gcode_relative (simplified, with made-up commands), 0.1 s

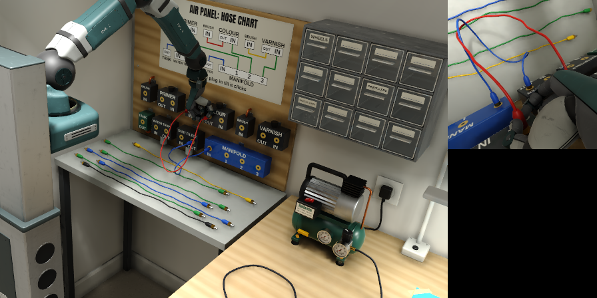R 640 -126 208, 38 -58 -72, -16 72 -67, 1, tips 23 35 106, 19 57 108, 7 45 63. Camera -747 -1068 897, 77 47 -43, 56 -82 10

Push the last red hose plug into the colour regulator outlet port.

G91 G1 X-0.3 Y-0.2 Z0.0 A0.0 B0.0 C0.0 S0.0
M100 (thumb) 0.8 -6.1 3.1
M100 (index) -1.4 6.9 3.1
